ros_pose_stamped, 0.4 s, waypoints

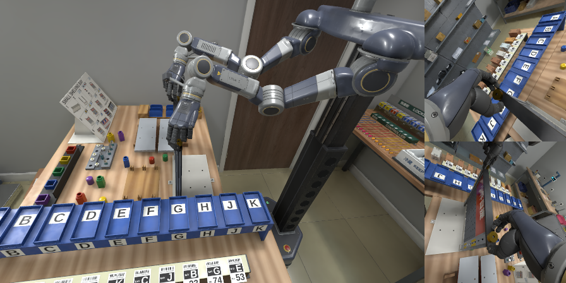R 646 -128 1190, 0 -1 -100, 48 88 -1, 35, tips 14 22 124, 24 72 126, 6 72 125, -10 40 65, -22 39 59. L 644 190 1190, 0 -1 -100, -48 -88 1, 35, tips 15 -22 124, 24 -71 125, 7 -72 125, -10 -40 66, -21 -39 59. Base. Camera 657 729 1610, -18 -77 -61, -98 15 10
right_pose: {position: {x: 0.6464, y: -0.1281, z: 1.1900}, orientation: {x: 0.245, y: 0.969, z: -0.004, w: 0.002}}
right_gripper: {position: 0.0351}
right_thumb: {thumb_x: 0.0144, thumb_y: 0.0217, thumb_z: 0.1241}
right_index: {index_x: 0.0243, index_y: 0.0717, index_z: 0.1256}
right_middle: {middle_x: 0.0061, middle_y: 0.0720, middle_z: 0.1251}
right_ring: {ring_x: -0.0096, ring_y: 0.0400, ring_z: 0.0654}
right_little: {little_x: -0.0217, little_y: 0.0392, little_z: 0.0590}
left_pose: {position: {x: 0.6441, y: 0.1898, z: 1.1896}, orientation: {x: 0.969, y: -0.246, z: -0.001, w: 0.004}}
left_gripper: {position: 0.0351}
left_thumb: {thumb_x: 0.0149, thumb_y: -0.0217, thumb_z: 0.1242}
left_index: {index_x: 0.0240, index_y: -0.0715, index_z: 0.1254}
left_middle: {middle_x: 0.0066, middle_y: -0.0722, middle_z: 0.1253}
left_ring: {ring_x: -0.0097, ring_y: -0.0402, ring_z: 0.0659}
left_little: {little_x: -0.0210, little_y: -0.0387, little_z: 0.0593}
base: {forward: 0.0000, left: 0.0000, turn_left: 0.000}

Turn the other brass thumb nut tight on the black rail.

right_pose: {position: {x: 0.6452, y: -0.1298, z: 1.1897}, orientation: {x: 0.025, y: 1.000, z: -0.003, w: 0.002}}
right_gripper: {position: 0.0349}
right_thumb: {thumb_x: 0.0146, thumb_y: 0.0212, thumb_z: 0.1242}
right_middle: {middle_x: 0.0061, middle_y: 0.0713, middle_z: 0.1250}
right_ring: {ring_x: -0.0096, ring_y: 0.0400, ring_z: 0.0656}
right_little: {little_x: -0.0215, little_y: 0.0392, little_z: 0.0591}
left_pose: {position: {x: 0.6450, y: 0.1900, z: 1.1911}, orientation: {x: 1.000, y: -0.027, z: 0.002, w: -0.001}}
left_gripper: {position: 0.0348}
left_thumb: {thumb_x: 0.0150, thumb_y: -0.0216, thumb_z: 0.1243}
left_index: {index_x: 0.0240, index_y: -0.0715, index_z: 0.1253}
left_middle: {middle_x: 0.0066, middle_y: -0.0723, middle_z: 0.1253}
left_ring: {ring_x: -0.0098, ring_y: -0.0402, ring_z: 0.0660}
left_little: {little_x: -0.0207, little_y: -0.0388, little_z: 0.0593}
